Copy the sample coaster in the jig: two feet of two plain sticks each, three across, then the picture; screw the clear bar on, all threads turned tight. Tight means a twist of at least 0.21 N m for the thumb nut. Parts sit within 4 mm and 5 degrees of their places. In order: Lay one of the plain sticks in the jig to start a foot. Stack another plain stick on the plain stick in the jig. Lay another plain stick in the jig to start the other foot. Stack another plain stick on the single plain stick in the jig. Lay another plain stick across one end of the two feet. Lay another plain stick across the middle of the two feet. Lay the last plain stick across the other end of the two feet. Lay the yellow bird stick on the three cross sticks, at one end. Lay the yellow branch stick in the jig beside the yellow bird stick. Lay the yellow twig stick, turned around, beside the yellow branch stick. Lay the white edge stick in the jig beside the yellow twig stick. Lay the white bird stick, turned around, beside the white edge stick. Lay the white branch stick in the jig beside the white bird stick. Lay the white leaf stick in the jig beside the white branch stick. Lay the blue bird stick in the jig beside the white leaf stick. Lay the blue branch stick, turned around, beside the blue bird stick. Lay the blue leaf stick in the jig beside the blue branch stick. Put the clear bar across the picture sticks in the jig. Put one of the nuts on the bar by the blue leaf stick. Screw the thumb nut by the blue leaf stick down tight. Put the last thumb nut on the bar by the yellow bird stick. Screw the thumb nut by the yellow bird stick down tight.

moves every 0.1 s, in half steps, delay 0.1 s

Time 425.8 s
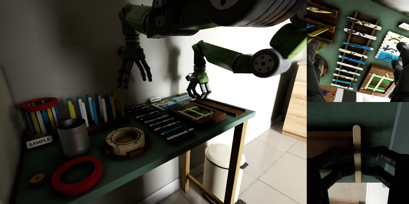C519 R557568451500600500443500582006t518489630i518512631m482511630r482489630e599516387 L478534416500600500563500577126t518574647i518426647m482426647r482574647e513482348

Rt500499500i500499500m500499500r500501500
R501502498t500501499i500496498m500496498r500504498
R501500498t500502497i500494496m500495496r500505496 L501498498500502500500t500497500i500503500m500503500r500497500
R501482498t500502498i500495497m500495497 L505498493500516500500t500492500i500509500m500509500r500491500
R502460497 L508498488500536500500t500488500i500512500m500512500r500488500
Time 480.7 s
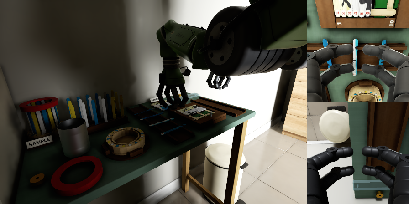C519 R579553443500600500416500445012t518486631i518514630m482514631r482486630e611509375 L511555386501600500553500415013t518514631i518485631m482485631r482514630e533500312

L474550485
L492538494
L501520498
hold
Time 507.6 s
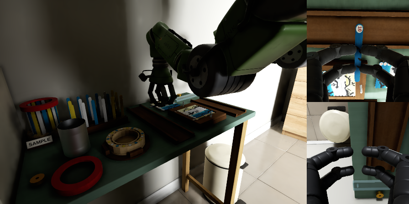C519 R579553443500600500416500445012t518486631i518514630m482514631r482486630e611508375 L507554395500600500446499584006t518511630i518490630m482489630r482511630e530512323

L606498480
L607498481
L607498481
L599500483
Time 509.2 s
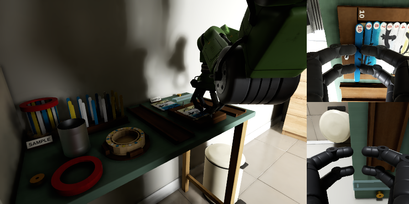C519 R580553443500600500416500445012t518486631i518514630m482514631r482486630e611508375 L548560388500600500445500583006t518511630i518490630m482489630r482511630e538513313

L497518501
L498514499i500502499m500503499r500497499
L499508497t500499500i500501500m500501500r500499500
L501502498t500501500i500499500m500499500r500501500
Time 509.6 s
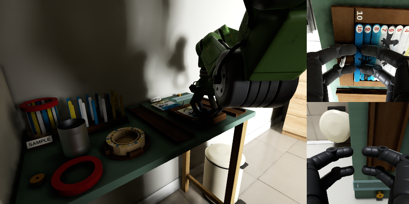C519 R580553443500600500416500445012t518486631i518514630m482514631r482486630e611508375 L547565389500600500444500583006t518511630i518490630m482489630r482511630e538514313

Lt500502500m500498500r500502500
Lt500503500i500497500m500497500r500502500
Lt500502500r500502500
hold
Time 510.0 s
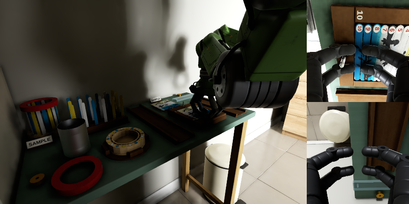C519 R580553443500600500416500445012t518486631i518514630m482514631r482486630e611508375 L547565389500600500444500583009t518513630i518488630m482487630r482512631e538514313

hold
L501496498
L501478498
L498456499500498500500i500499500r500501500
L489430498500488500500
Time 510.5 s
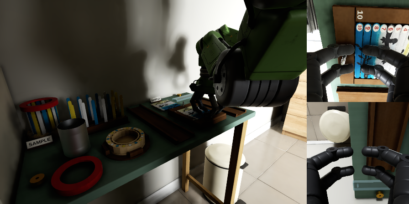C519 R579553443500600500416500445012t518486631i518514630m482514631r482486630e611508375 L547562389500600500444500583011t518514630i518487630m482486630r482513630e538514313

R498498499500498500500t500497500i500503500m500503500r500497500 L473418496500472500500t500502500i500497500m500498500r500503500
R490498508500482500500t500492500i500509500m500509500r500492500 L445426496500442500500t500508500i500492500m500492500r500508500
R479498520502464501500t500486501i500514500m500514500r500486500 L417444494500414500500t500513502i500487500m500486500r500513500
R465500534502442501500t500486500i500514500m500514500r500486500 L404460492499398502500t500516502i500483502m500483502r500517502
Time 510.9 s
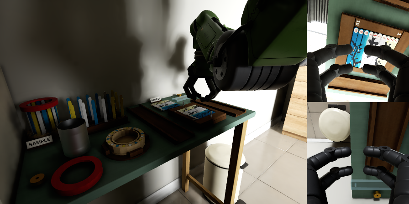C519 R579553444500600499419500441017t518483631i518516630m482516631r482483630e610508376 L541549389500600501427500569016t518516630i518484630m482484630r482516630e537507314

R452500545501422498500 L401468493499394502500t500515506i500481509m500481509r500519509
R445500552501410498500 L401472493499394502500t500516513i500484514m500485514r500516514
R443498555502404501500t500499500 L401470493500394500500t500516513i500482513m500482513r500518513
R443498555501400503500 L402470491500394500500t500517509i500482508m500481508r500518508
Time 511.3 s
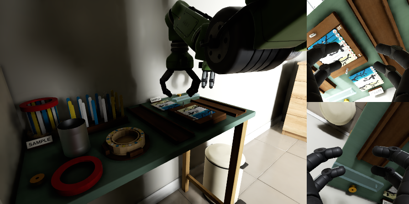C519 R568553454501600499466500406045t518469631i518530631m482530631r482470630e604504385 L518541388500600500400500492062t518538640i518461641m482461641r482539641e534500315

R443498555502400501500 L402470491499394502500t500517503i500481503m500480503r500519503e476474520
R444502554502402501500 L402470491499396502500t500521501i500481501m500481501r500519501e472480527
R446510550502410501500 L402470491499396502500t500521500i500481500m500481500r500519500e467484531
R462534537502436501500 L401472488500394500500i500485500m500485500r500515500e464478528
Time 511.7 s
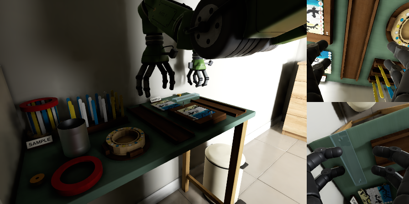C519 R557554466501600499535499406045t518469631i518530631m482530631r482469630e596496398 L498535386501600500433501426108t518562647i518438647m482438647r482562647e529494318

R479556520502464501500 L401472486498394499500t500508500e459476525
R493554507502484504500 L401470481499394497500t500503500m500497500e454474524
R498536499 L402472477499396497500e452474521
R501516498502500501500 L402472474501396496500e447472517
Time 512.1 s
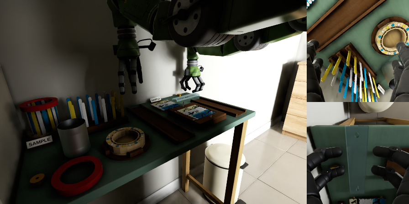C519 R552563470501600499557499418045t518469631i518530631m482530631r482469630e591494404 L479530384503600500494500400126t518573646i518426647m482425646r482574647e521489324

L401472471502394494500e444474515
L399474470503394495500e443480509
R502500497 L399474470505396496500
L402474470506396499500
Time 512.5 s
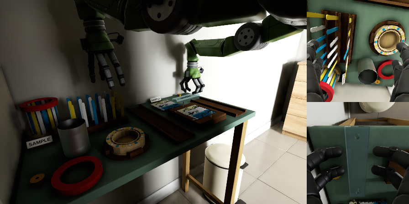C519 R552565470500600500557500418045t518469631i518530631m482530631r482469630e591494404 L456524378506600505571499429126t518574646i518426647m482426647r482574647e510483326

L402472470506394499500
L402472470507394500500
L404474471508396503500e455482496
L412476474508404503500e459488496
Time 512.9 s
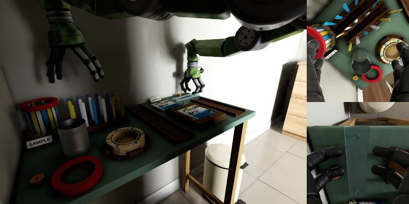C519 R552565470500600500557500418045t518469631i518530631m482530631r482469630e591495404 L437519373503599512599499488126t518574646i518426647m482426647r482574647e499476326

L424478477507416505500
L444482483504438505500
L466488489502458504500
L485492497502480504500
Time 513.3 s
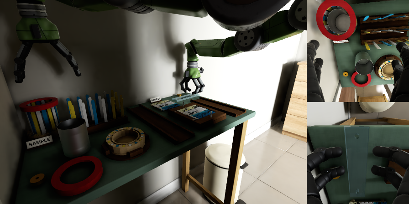C519 R552565470500600500557500418045t518469631i518530631m482530631r482469630e591495404 L419515368493599515587499549126t518574646i518426647m482426647r482574647e491473325

L498496499501494503500
hold
hold
hold
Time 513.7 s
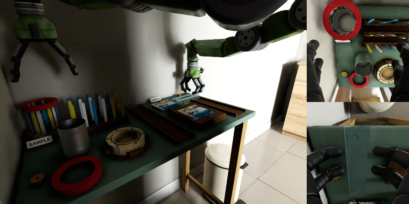C519 R552565470500600500557500418045t518469631i518530631m482530631r482469630e591495404 L418514368491598515584500554126t518574646i518426647m482426647r482574647e491472325

hold
hold
L504500501
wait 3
R503510499500502500500
R502522501
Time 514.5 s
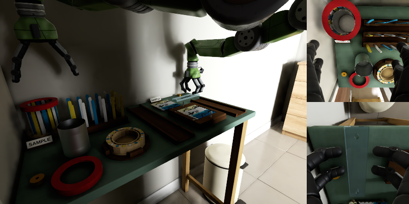C519 R552565470500600500557500418045t518469631i518530631m482530631r482469630e591495404 L418515368491598515584500554126t518574646i518426647m482426647r482574647e491472325

R502528501502504501500
R502524501t500501499i500497500m500497500r500503500
R503514499t500503499i500495500m500495500r500505500
Rt500506500
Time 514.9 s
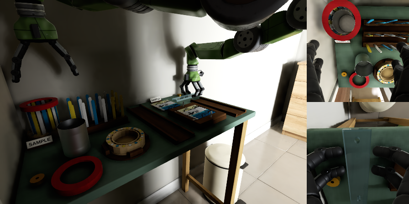C519 R552570471500600500555500417045t518469631i518530631m482530631r482470630e591496404 L418515368491598515584500554126t518574646i518426647m482426647r482574647e491472325

Ri500495500m500495500r500505500
Rt500504500i500499500m500499500r500499500
Rt500501499i500495498m500495498r500504498
Rt500504497i500490496m500490496r500509496
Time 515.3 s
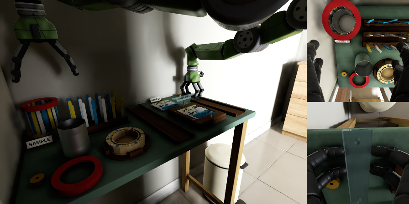C519 R552571471500600501555500417037t518474631i518527631m482527631r482473631e591496404 L418515368491598515584500554126t518574646i518426647m482426647r482574647e491472325

Rt500506496i500486494m500486494r500514494
R501494498t500507497m500488495r500513495
R501476498i500488495
R501454498
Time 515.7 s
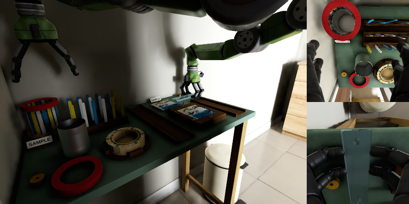C519 R552571471500600500555500417035t518474630i518525630m482525630r482474630e591496404 L418515368491598515584500554126t518574646i518426647m482426647r482574647e491472325

R500430493500496500500
R499420480498488499500
R490438454498468499500
R481466424498448499500
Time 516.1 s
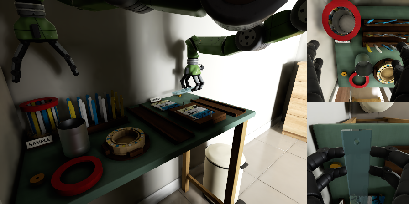C519 R552561470500600501557501418035t518474630i518525630m482525630r482474630e592494402 L418515368491598515584500554126t518574646i518426647m482426647r482574647e491472325

R476490404498434499500
R475496398499428502500
R474500395497426501500
R475500398498426499500
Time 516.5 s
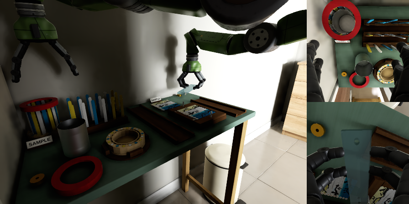C519 R547554452500600501587501450035t518474630i518525630m482525630r482474630e594497390 L418515368491598515584500554126t518574646i518426647m482426647r482574647e491472325

R475500398498426499500
R473500397497426501500
R473500397497426501500
R475500398500428500500
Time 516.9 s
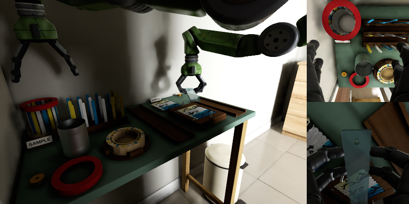C519 R541554431500600501600500501035t518474630i518525630m482525630r482474630e597499377 L418515368491598515584500554126t518574646i518426647m482426647r482574647e491472325

R479500406500434500500
R482502420497444501500
R488510446497462501500
R493516471497478501500
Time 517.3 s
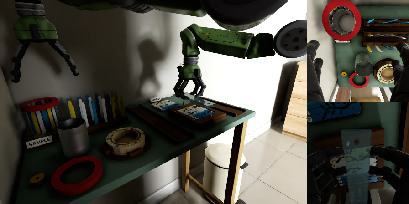C519 R536555413500600501590499543035t518474630i518525630m482525630r482474630e600499368 L418515368491598515584500554126t518574646i518426647m482426647r482574647e491472325

R498512489
hold
hold
hold
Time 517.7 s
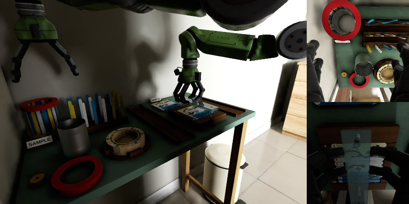C519 R534557408500600500583500555035t518474630i518525630m482525630r482474630e600500367 L418515368491598515584500554126t518574646i518426647m482426647r482574647e491472325

hold
hold
R504500501
hold
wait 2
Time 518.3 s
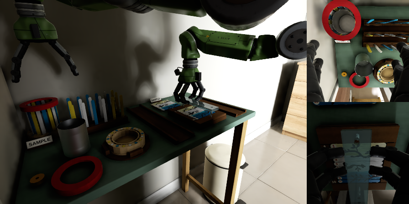C519 R535557408500600500584500555035t518474630i518525630m482525630r482474630e600500367 L418515368491598515584500554126t518574646i518426647m482426647r482574647e491472325

R503500499
R503504502
R503508502
R502510501
R503508499
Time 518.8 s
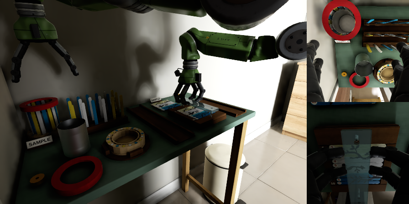C519 R535559408500600500584500555035t518474630i518525630m482525630r482474630e600500367 L418515368491598515584500554126t518574646i518426647m482426647r482574647e491472325

R503508499
R503510499
R501510498
R503508499
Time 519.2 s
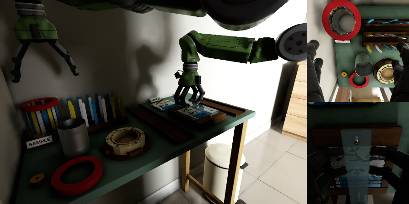C519 R535561408500600500584500555035t518474630i518525630m482525630r482474630e600501367 L418515368491598515584500554126t518574646i518426647m482426647r482574647e491472325

R503508499
R503510499
R503510499
R503508499
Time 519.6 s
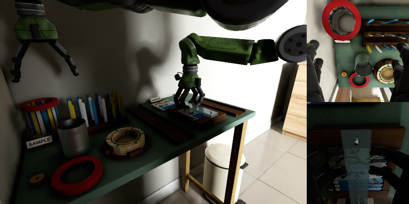C519 R535563408500600500584500555035t518474630i518525630m482525630r482474630e600502367 L418515368491598515584500554126t518574646i518426647m482426647r482574647e491472325

R503508499
R501506498
hold
R503500499
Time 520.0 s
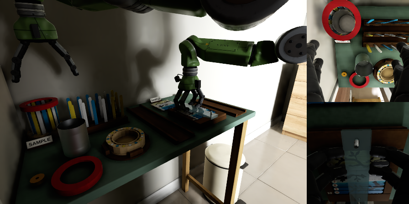C519 R535565408500600500584500555035t518474630i518525630m482525630r482474630e600503367 L418515368491598515584500554126t518574646i518426647m482426647r482574647e491472325

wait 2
Rt500503498i500494498m500494498r500506498
Rt500499500i500499500m500499500r500501500
Ri500501500m500501500r500499500
Rt500499500i500502500m500502500r500499500
Rt500498500i500502500m500502500r500498500
Rt500497500i500503500m500502500r500498500
Rt500497500m500502500r500497500
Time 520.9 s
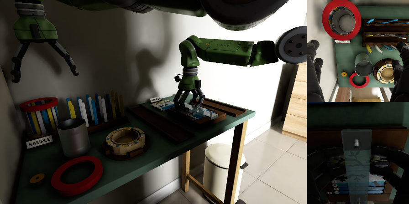C519 R535565408500600500584500555038t518472630i518527630m482527630r482472630e600503367 L418515368491598515584500554126t518574646i518426647m482426647r482574647e491472325

Rt500499500i500503500r500499500
hold
hold
R503488499
R503470499
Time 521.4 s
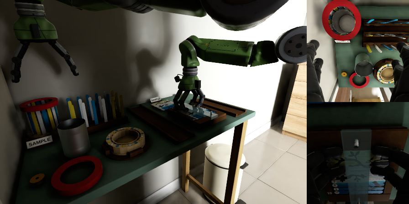C519 R535565408500600500584500555044t518470630i518529630m482529630r482470630e600503367 L418515368491598515584500554126t518574646i518426647m482426647r482574647e491472325

R503452507500512500500m500501500
R503442521500530500500
R501450542498556499500t500507501i500495501m500495501r500505501e478474526
R501474559497578498500t500512501i500490501m500489501r500511501
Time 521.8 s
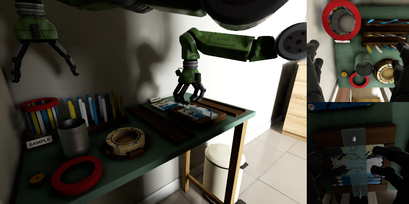C519 R535557410500600500588500547044t518470630i518530630m482529630r482470630e600500368 L418515368491598515584500554126t518574646i518426647m482426647r482574647e491472325

R502492569496592499500i500489500m500489500r500511500
R504500573496598499500t500500499i500497499m500497498r500503499
R504498573497600501500t500495500i500499500m500498500r500502500 L503496499
R504498573496602502500t500499500i500497500m500498500r500502500
